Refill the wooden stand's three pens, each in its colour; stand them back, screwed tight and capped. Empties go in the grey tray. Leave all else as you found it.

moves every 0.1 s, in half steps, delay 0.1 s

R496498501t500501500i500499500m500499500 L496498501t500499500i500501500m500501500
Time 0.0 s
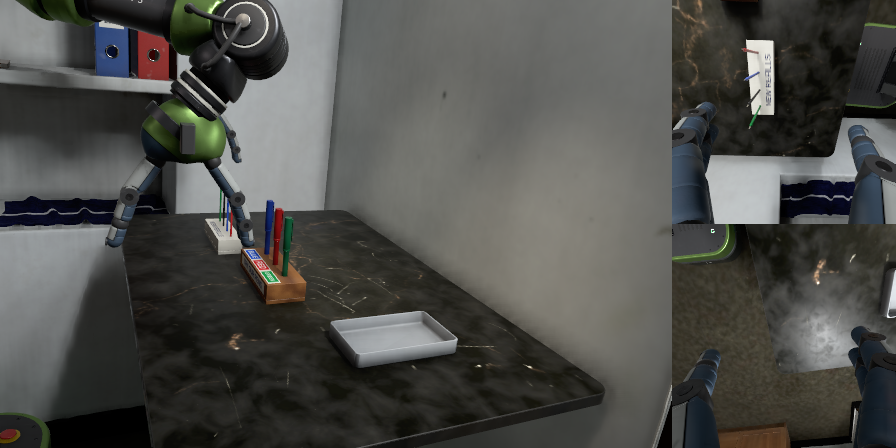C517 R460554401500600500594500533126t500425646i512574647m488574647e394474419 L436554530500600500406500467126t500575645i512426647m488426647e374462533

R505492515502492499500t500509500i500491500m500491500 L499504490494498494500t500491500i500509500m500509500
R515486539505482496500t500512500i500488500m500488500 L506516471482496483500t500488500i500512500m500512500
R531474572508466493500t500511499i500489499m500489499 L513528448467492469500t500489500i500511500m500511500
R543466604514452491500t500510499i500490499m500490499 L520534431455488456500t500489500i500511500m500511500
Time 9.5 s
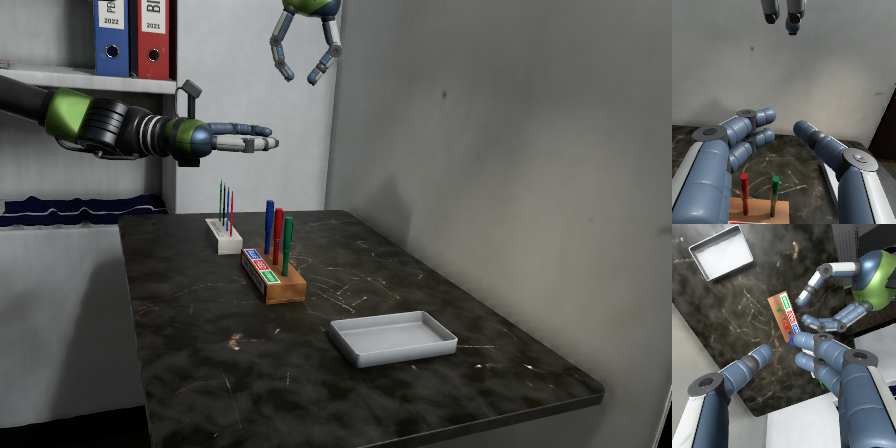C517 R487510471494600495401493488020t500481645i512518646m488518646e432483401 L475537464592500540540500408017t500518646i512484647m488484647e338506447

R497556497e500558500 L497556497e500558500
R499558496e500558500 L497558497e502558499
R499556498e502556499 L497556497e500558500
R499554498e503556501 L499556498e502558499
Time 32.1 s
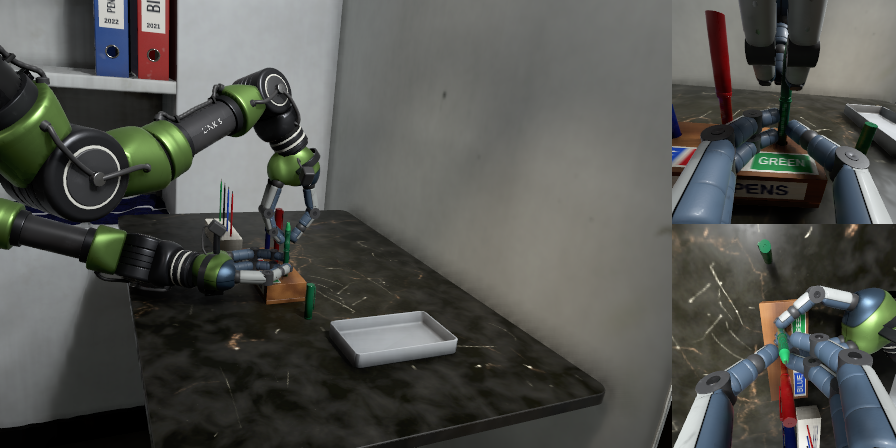C517 R486574471496600493409493458008t500486646i512515647m488508645e429537396 L486589469592500539539501408004t500510644i512489647m488488646e349557447

R504498492506536494500m500504501
R505500490510550493500
R503500489512554490500m500502501
R491500490508542493500
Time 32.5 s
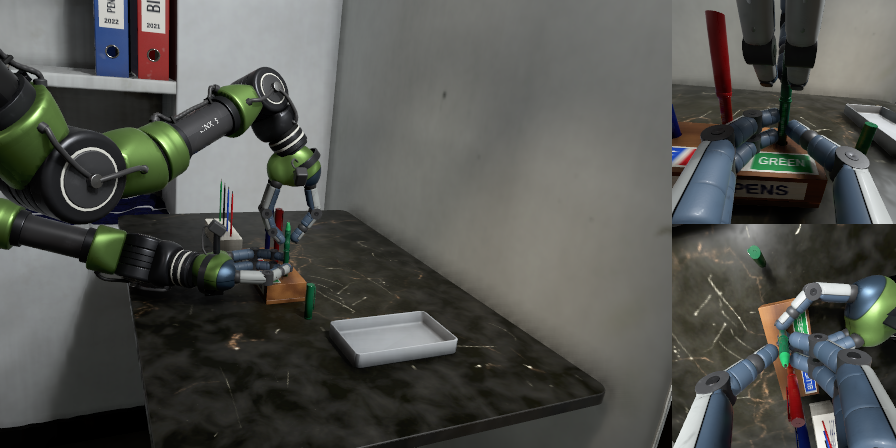C517 R487574470497600497403497475010t500486646i512514647m488512646e428538396 L486589469592500539539501408004t500510644i512489647m488489646e349557447

R479500494
R484498509
R500500521
R521500521
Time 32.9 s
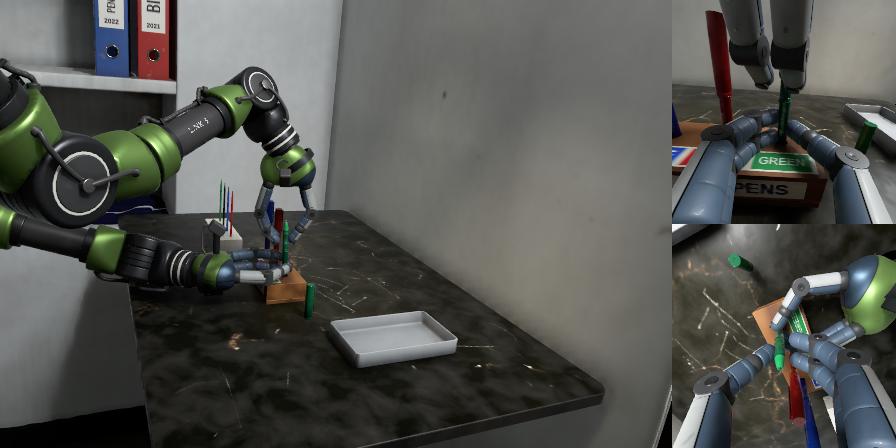C517 R485574470500600500401500489012t500484646i512514647m488513647e426539395 L485589469592500539539501408004t500510644i512488647m488488646e349557447

R536500508
R535498485
R523498467
R499500463
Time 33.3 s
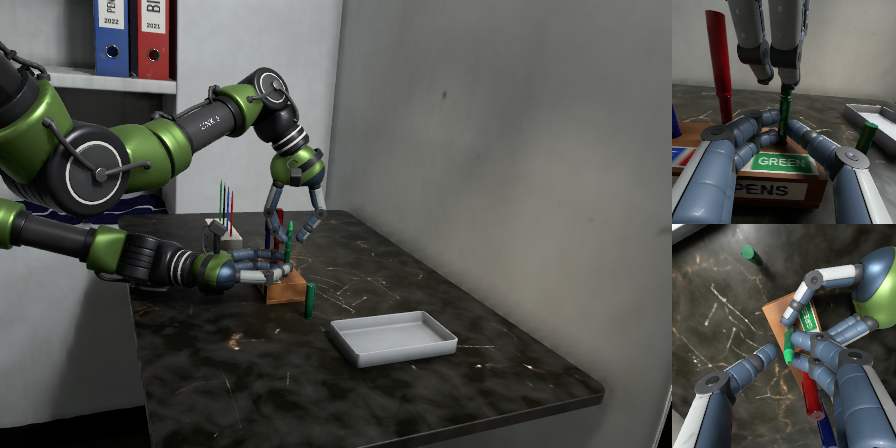C517 R489574471499600499401499489012t500485646i512516647m488513647e429536397 L486589469592500539539501408004t500510644i512489647m488489646e349557447

R476500470i500497499
R463500489
R463500510i500499500 Li500510496m500509497
R480500529
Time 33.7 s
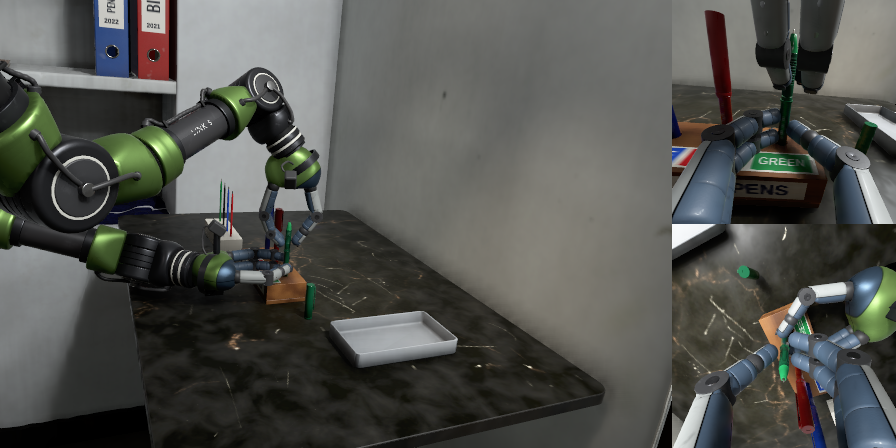C517 R486574467500600500401500489011t500485646i512513647m488514647e427539394 L486589469592500539539501408004t500510644i512489647m488489646e349557447

R501500537
R522500529 Lt500490496i500514494
R535500512
R533500485
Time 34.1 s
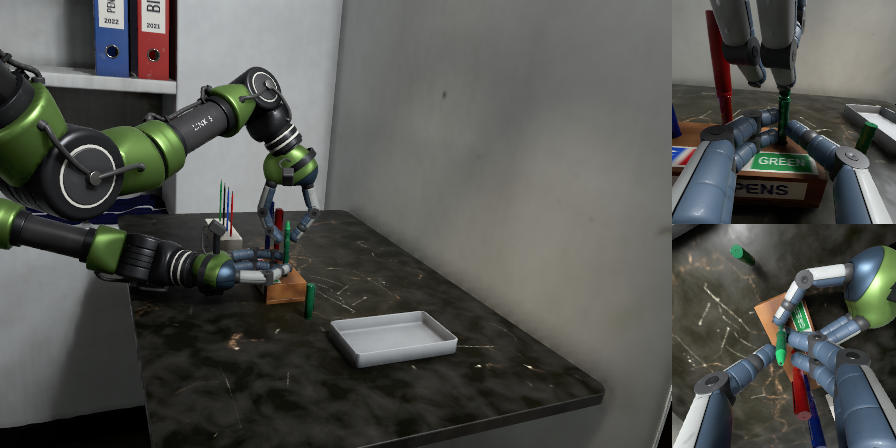C517 R487574472500600499401500489011t500485646i512513647m488514647e427537397 L485589469592500539539501408004t500510644i512488647m488488646e349557447

R523500466
R498500461i500498499
R478500469
R465500490 Lt500488495i500510496
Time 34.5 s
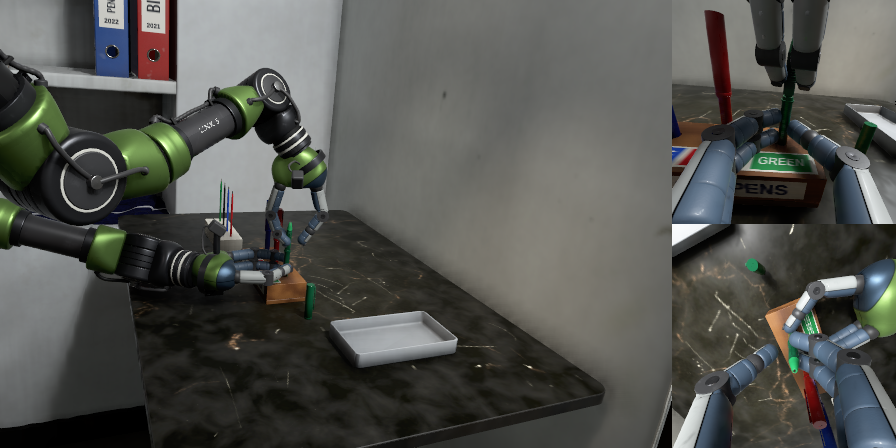C517 R489574468500600500401500489011t500485646i512514647m488514647e429538395 L486589469592500539539501408005t500511645i512490646m488488646e349557447

R464500511
R479498532
R499500538
R522500529 Li500514494
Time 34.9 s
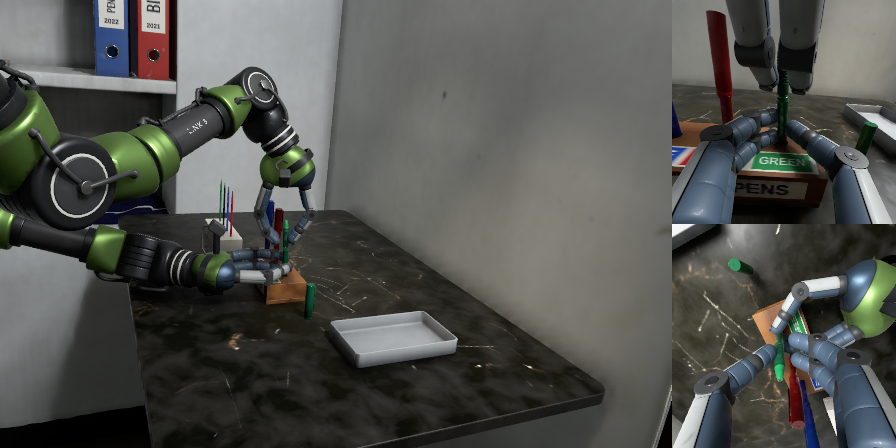C517 R485574469500600500401500489012t500484646i512513647m488514647e426539394 L485589469592500539539501408004t500509644i512487647m488489646e349557447

R535500512
R535498485
R523498466
R500500460
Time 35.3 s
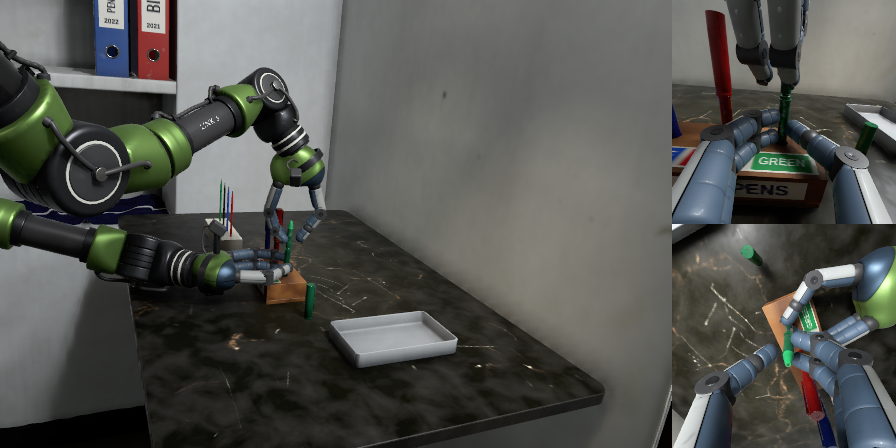C517 R489574471500600499401499489012t500485646i512516647m488514647e429536397 L486589469592500539539501408004t500510645i512488647m488489646e349557447

R477500467
R465500490 Li500510496
R464500511
R479498532
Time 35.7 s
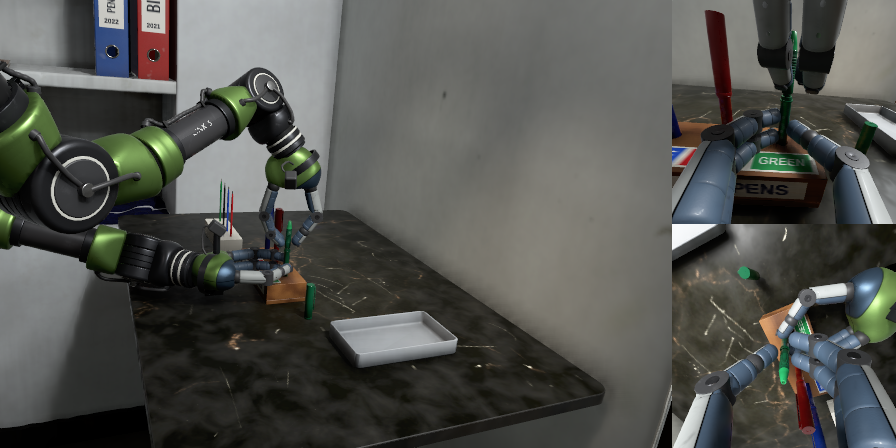C517 R487574467500600500401500489011t500485646i512514647m488514647e427540393 L485589469592500539539501408004t500510645i512489647m488489646e349557447

R499500538
R522500529 Li500514495
R535500512
R533500485
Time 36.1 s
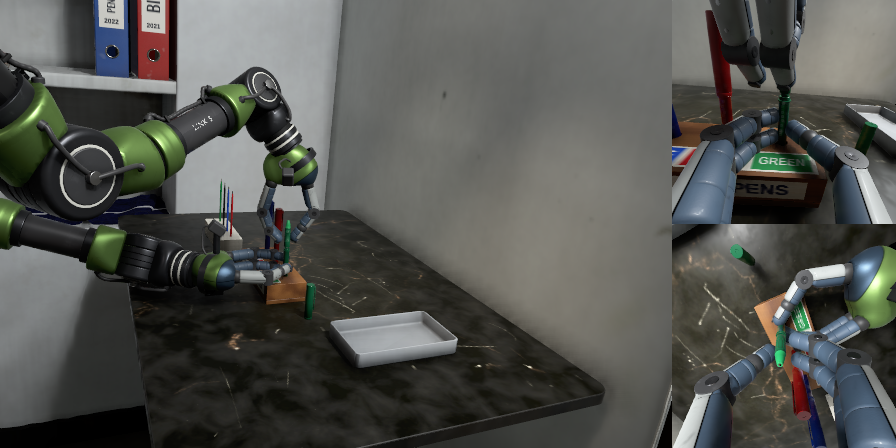C517 R487574472500600499401500489011t500485646i512514647m488514647e427537397 L485589469592500539539501408004t500510644i512488647m488489646e349557447

R523500466
R498500461
R477500467
R465500490 Li500510495
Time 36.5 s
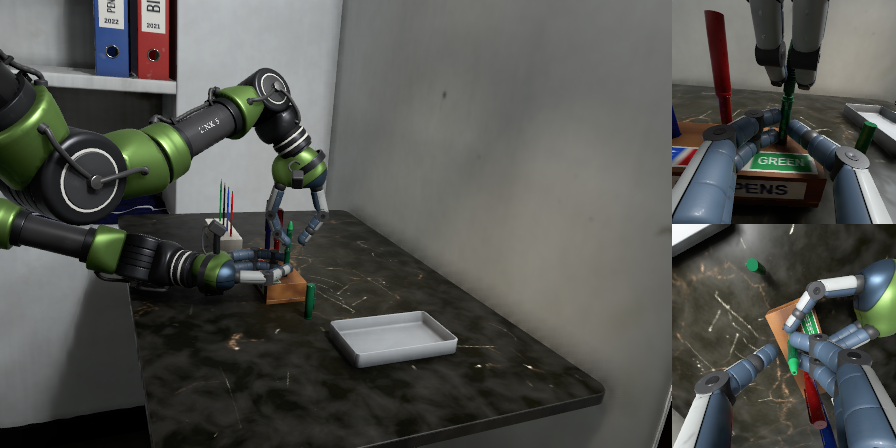C517 R489574468500600500401500489011t500485646i512514647m488514647e428539394 L486589469592500539539501408004t500511645i512490647m488488646e349557447

R464500511m500499499
R479498532
R499500538
R522500529 Li500514494
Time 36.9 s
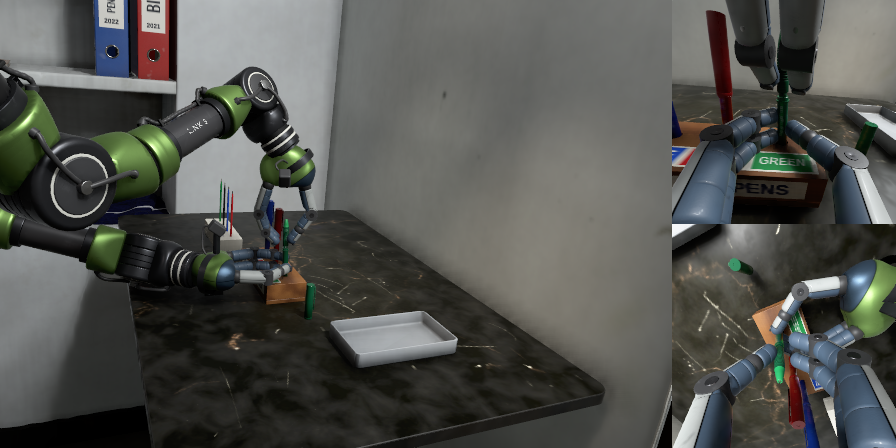C517 R485574469500600500401500489012t500484646i512514647m488513646e426539394 L485589469592500539539501408004t500509644i512487647m488489646e349557447

R535500512
R535498485
R524498469
R502500474
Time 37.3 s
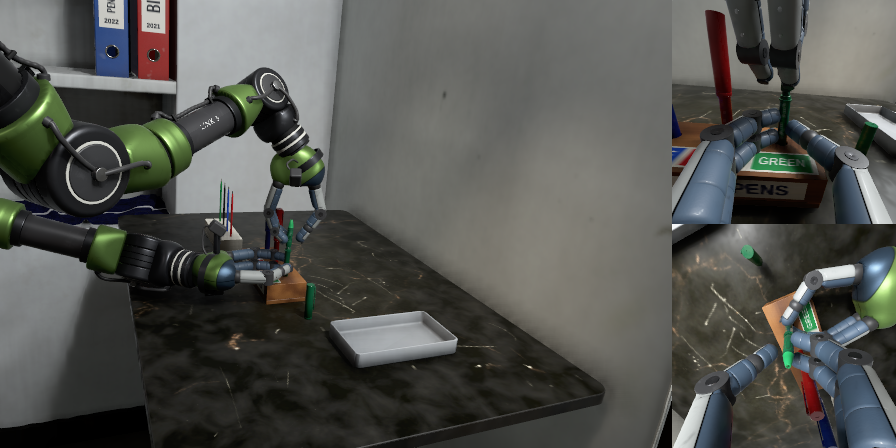C517 R490574470500600499401500489012t500485646i512515647m488513646e429537396 L486589469592500539539501408004t500510645i512488647m488489646e349557447

R482500491
R480500502 Li500510496
Rm500500501
hold
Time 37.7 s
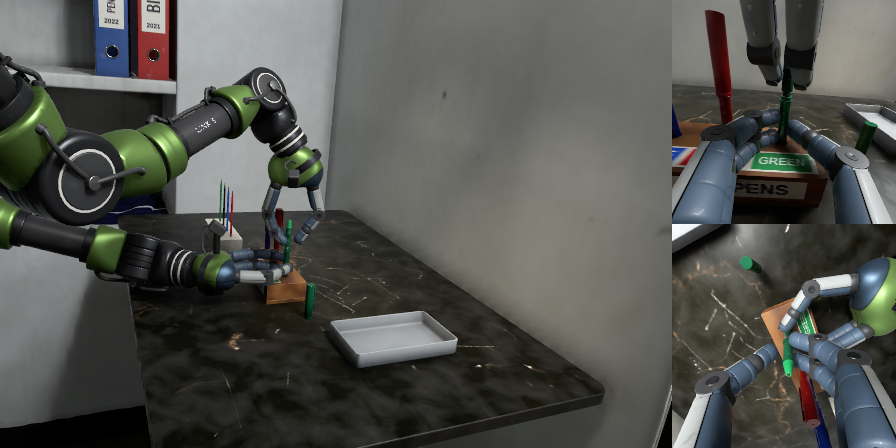C517 R488574469500600500401500489011t500485646i512514647m488514646e428538395 L485589469592500539539501408004t500510645i512489647m488489646e349557447

hold
hold
R485500499 Lt500486494i500513495m500510496
R475500500m500500499 Lt500485493m500511496
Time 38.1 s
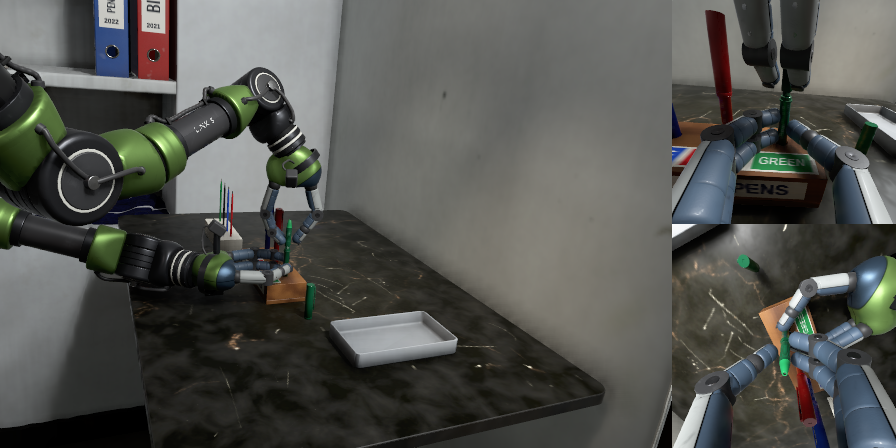C517 R487574470500600500401500489011t500485646i512514647m488514647e427538395 L486589469592500539539501408004t500510645i512489647m488489646e349557447

R480500510502502499500 Li500514494
R498498521
R521500521 Lm500511495
R536500508500500500500
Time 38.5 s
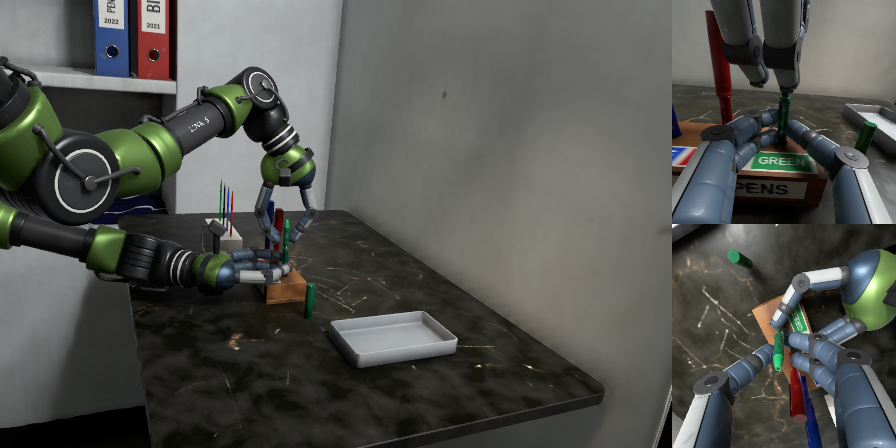C517 R486574472500600500401500490011t500485646i512514647m488514646e427537397 L485589469592500539539501408004t500510644i512489647m488488646e349557447

R535500485
R521498468
R499498463
R476500470
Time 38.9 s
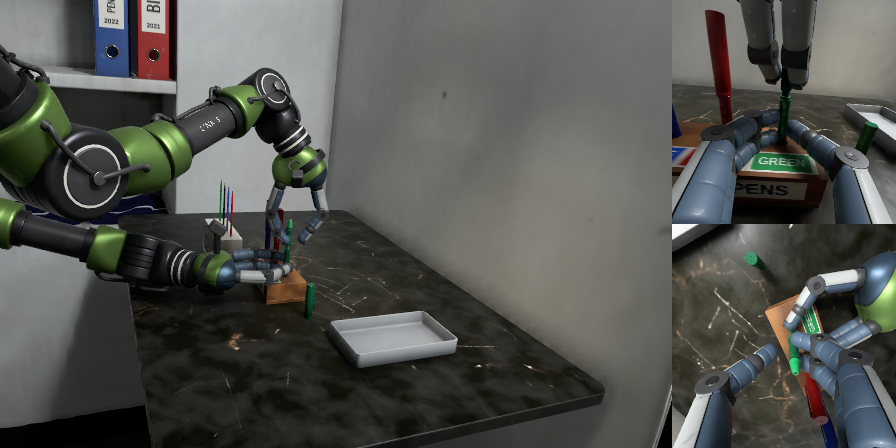C517 R490574470500600500401500490012t500485646i512515647m488514646e429537396 L486589469592500539539501408004t500510644i512489647m488489646e349557447

R465500490m500499500
R463500510
R480498529
R501500537
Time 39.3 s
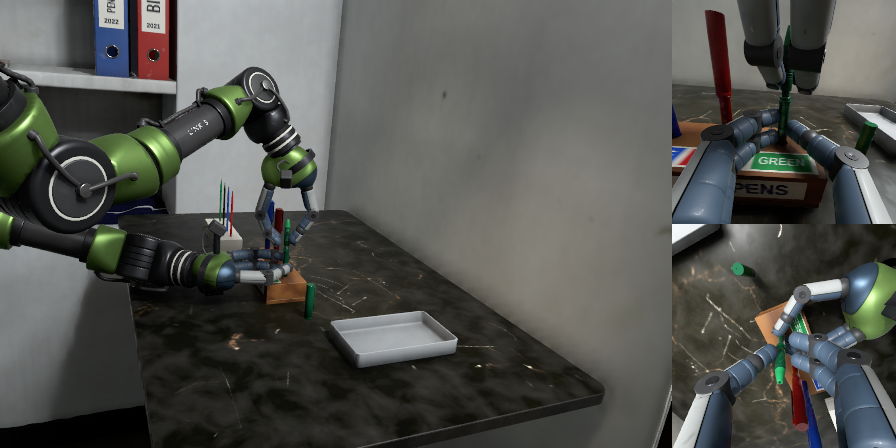C517 R485574468500600500401500490011t500485646i512514647m488514646e426540394 L486589469592500539539501408004t500509644i512488647m488489646e349557447

R522500529
R535500512
R533500485
R521498468
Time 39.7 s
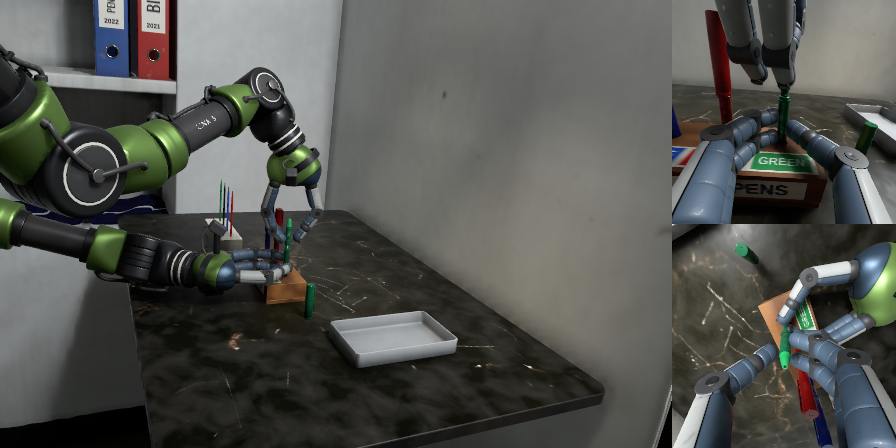C517 R489574472500600500401500490012t500485646i512515647m488513646e429536397 L486589469592500539539501408004t500509644i512488647m488488646e349557447

R499500463
R478500469
R465500488
R463500510m500499500
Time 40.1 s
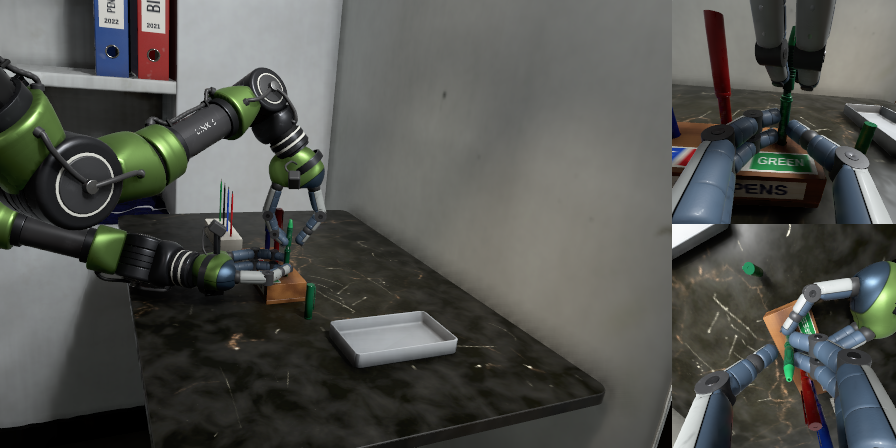C517 R488574467500600500401500490011t500485646i512514647m488514647e428539394 L486589469592500539539502408004t500510644i512489647m488488646e349557447

R480500529
R501500537
R522500529
R531500513
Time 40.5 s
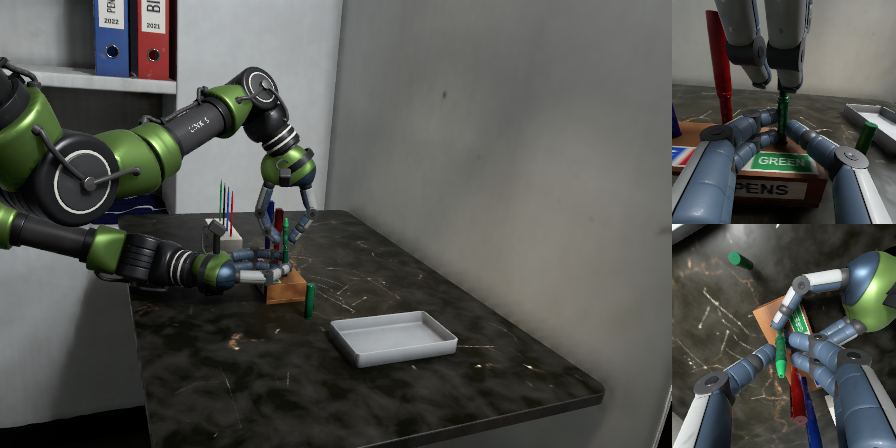C517 R486574471500600500401500490012t500485646i512514647m488514647e426538395 L486589469592500539539501408004t500509644i512488647m488488646e349557447

R520500491
R502498480
R492496482499508503500
R493494492497518505500
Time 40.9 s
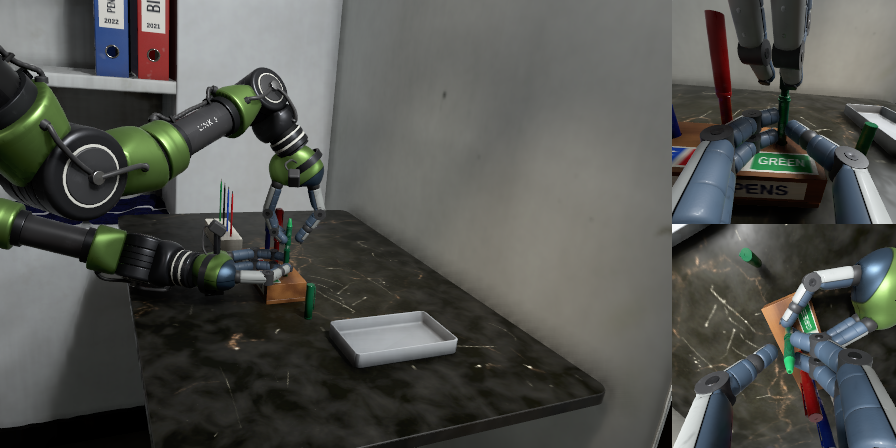C517 R488574471500600500401500490011t500485646i512514647m488514647e428537397 L486589469592500539539501408004t500509644i512488647m488488646e349557447

R498488501495530510500
R500486506495538510500
R500488506493538511500
R502490506495532510500
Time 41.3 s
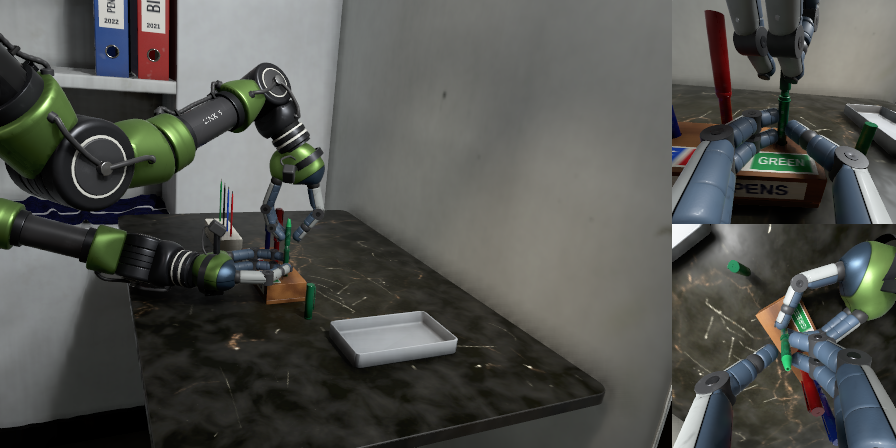C517 R488573471495600498400495505011t500485646i512514647m488514647e430535399 L486589469592500539539501408004t500509644i512488647m488488646e349557447

R501494504496522508500
hold
hold
R499498498
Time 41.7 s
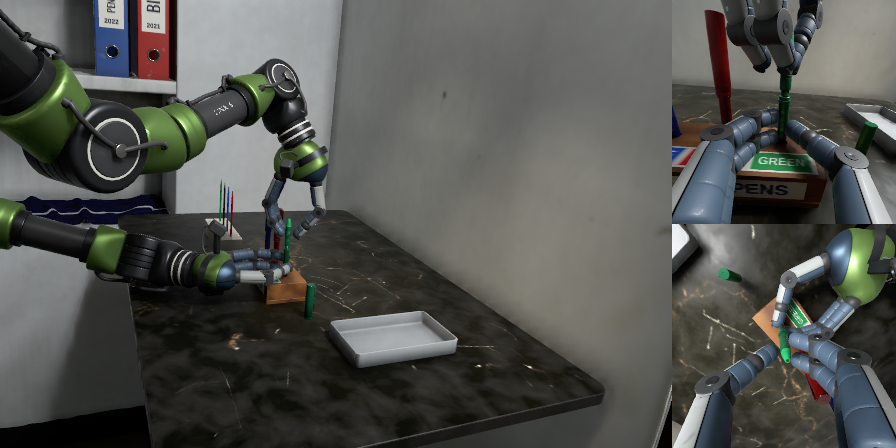C517 R488572471491600497402492517011t500485646i512514647m488514647e432530403 L486589469592500539539501408004t500509644i512488647m488488646e349557447

hold
hold
R498498501499500498500
R496498501497500497500t500505500i500496500m500496500
Ri500495500m500495500
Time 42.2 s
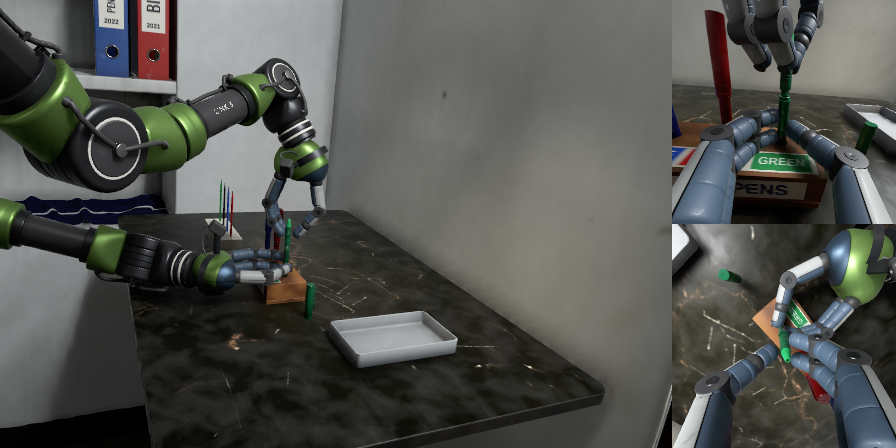C517 R488572471491600497402492518011t500485646i512514647m488514647e432530403 L486589469592500539539501408004t500509644i512488647m488488646e349557447

R496498501t500505500i500495500m500495500
Ri500498500m500495500
Rt500500499i500500499m500495500
Rt500504498i500496498m500498499
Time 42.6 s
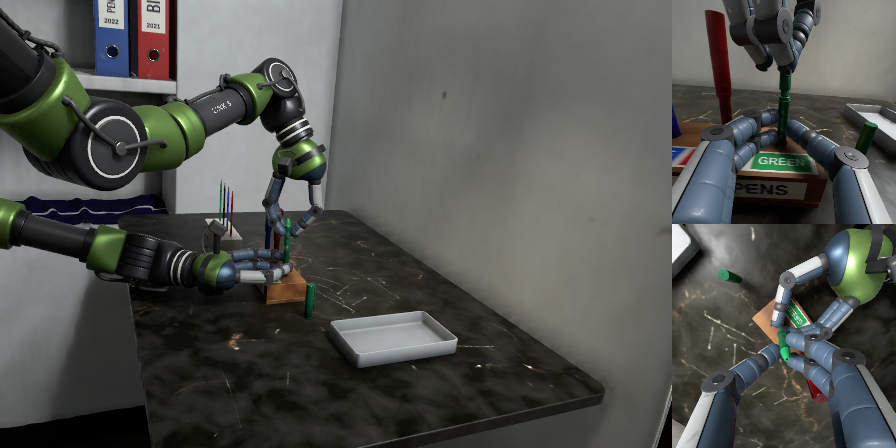C517 R487571471492600496402493518002t500490646i512510647m488508647e432530403 L486589469592500539539501408004t500509644i512488647m488488646e349557447

Rt500507497i500493498m500497498
Rt500511496i500491497m500496497
R500498500500496500500t500509496m500496498
R500498500500484500500i500490496
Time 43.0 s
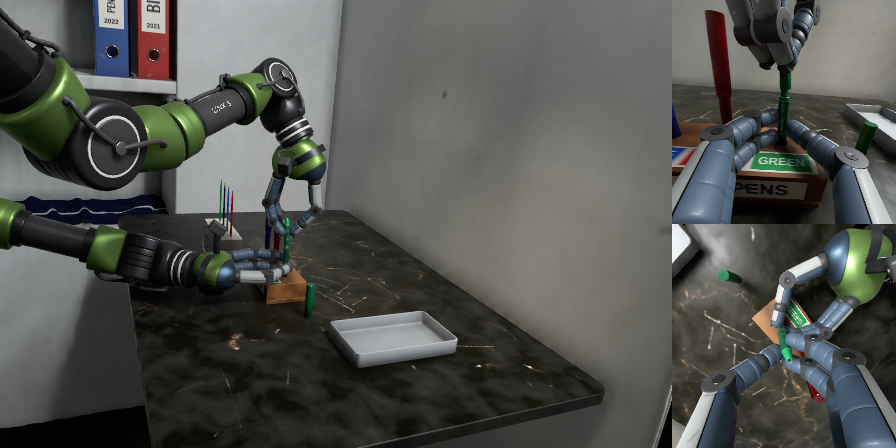C517 R487571471492600496402493518000t500492645i512510647m488504645e432530403 L486589469592500539539501408004t500509644i512488647m488488646e349557447

R497498499500468500500
R497498499500456500500t500507497i500489496
R496498499500450500500
R497498499503450501500
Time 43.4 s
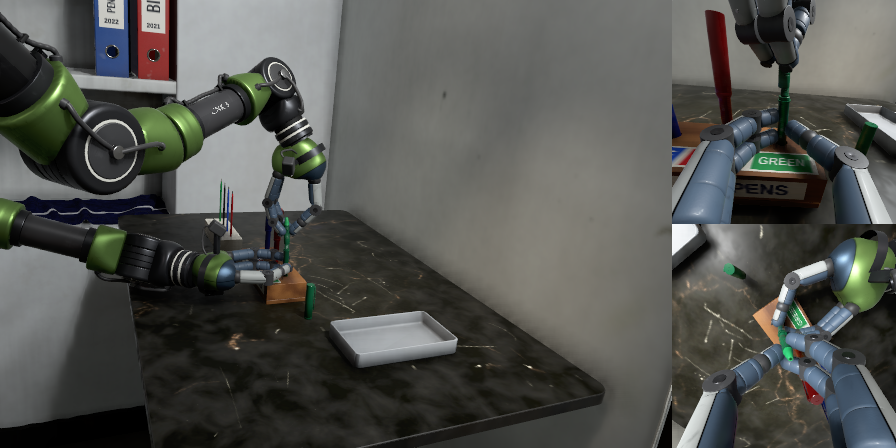C517 R487571471493600495400493505000t500493644i512511647m488503644e431531402 L486589469592500539539501408004t500509644i512488647m488488646e349557447

R497498499503448501500
R497498499501448502500
R497496499500450500500
R497492499500464500500
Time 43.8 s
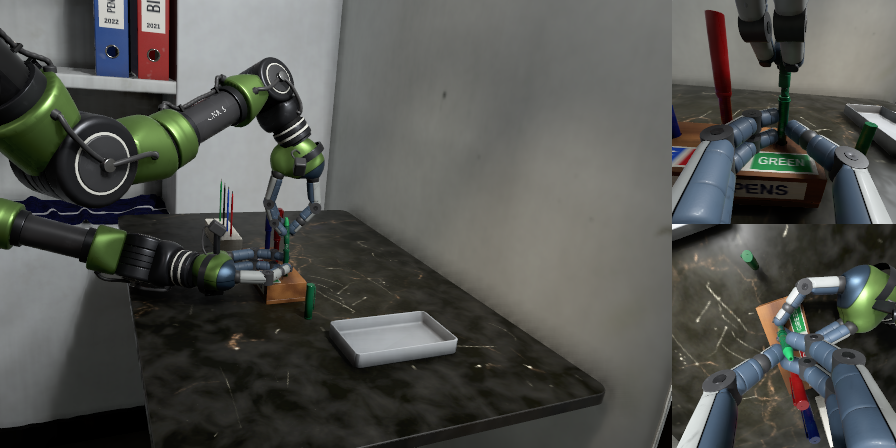C517 R487571471494600493403492478000t500493644i512511647m488503644e430534399 L486589469592500539539501408004t500509644i512488647m488488646e349557447

R497488499
hold
Li500516493m500511496
hold
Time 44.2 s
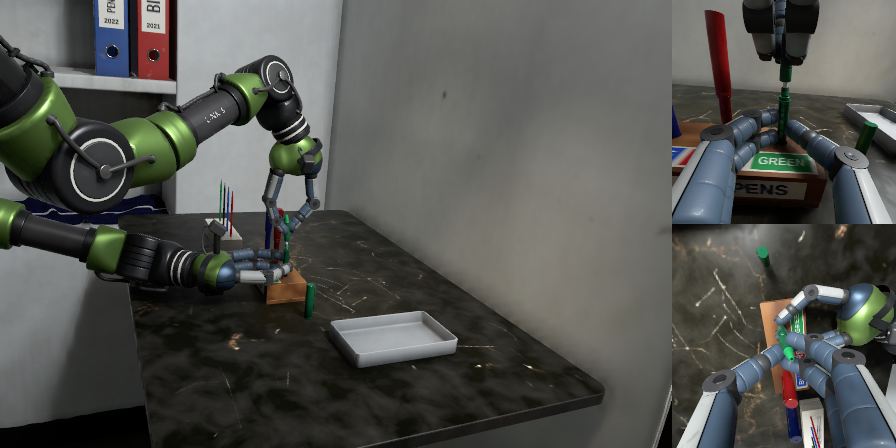C517 R486570471495600492408492463000t500493644i512511647m488503644e430535398 L486589469592500539539501408004t500509644i512488647m488488646e349557447

R500498500
hold
hold
R500492500500504500500t500504499i500491496m500499500
R499482498500508500500t500503499m500501500
